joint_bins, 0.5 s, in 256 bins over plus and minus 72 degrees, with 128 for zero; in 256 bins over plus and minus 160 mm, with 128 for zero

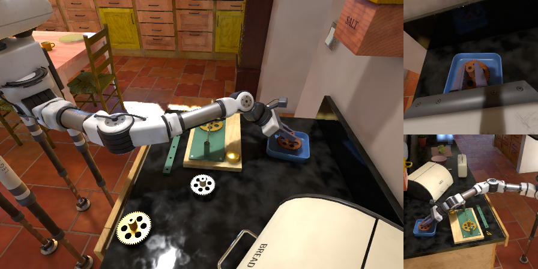R joints 15 93 -89 59 -123 46 44, 1058 212 58, 80 21 -56, 25 -97 0, 18. Torso joints 577. Base. Camera 943 -419 546, -23 72 -65, 95 31 0

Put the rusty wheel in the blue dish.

128 127 128 128 128 127 128 83 128 128 128 128
